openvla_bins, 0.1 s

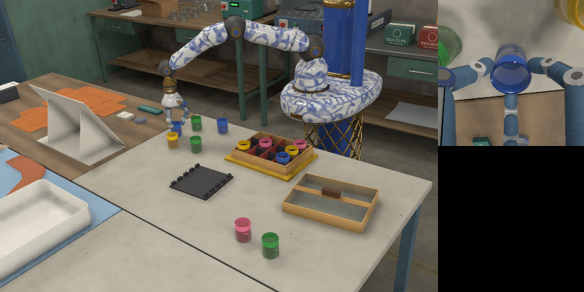R -194 -101 1964, 8 88 47, -98 17 -14, 46, tips 0 -31 147, 26 15 147, -27 16 147. Base. Camera 887, -8 -88 -47

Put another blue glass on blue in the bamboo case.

128 128 128 128 128 128 48 128 133 126 121 124 125 135 124 125 128 128 128
